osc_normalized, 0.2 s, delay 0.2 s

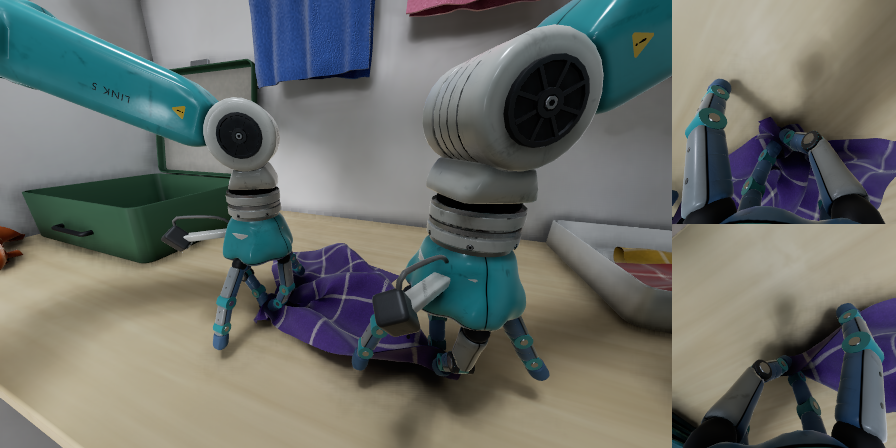R 341 -80 838, 0 0 -100, 100 -1 0, 0, tips 0 2 122, 75 0 122, 0 8 127, -83 0 119. L 439 121 824, 1 0 -100, 37 93 0, 0, tips 0 2 122, 75 0 122, 0 -10 122, -83 0 119. Base. Head 4 20. Camera 170 7 1036, 94 7 -34, 7 -100 0

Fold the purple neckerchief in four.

[-0.029, -0.002, -0.030, 0.000, 0.000, 0.000, 0.99, 0.000, 0.000, 0.000, 0.000, 0.000, 0.000, 0.000, 0.000, 0.000, 0.000, 0.000, 0.000, -0.027, -0.004, -0.002, 0.000, 0.000, 0.000, 1.00, 0.000, 0.000, 0.000, 0.000, 0.000, 0.000, 0.000, 0.000, 0.000, 0.000, 0.000, 0.000, 0.000, 0.000, 0.000, 0.000, 0.000]
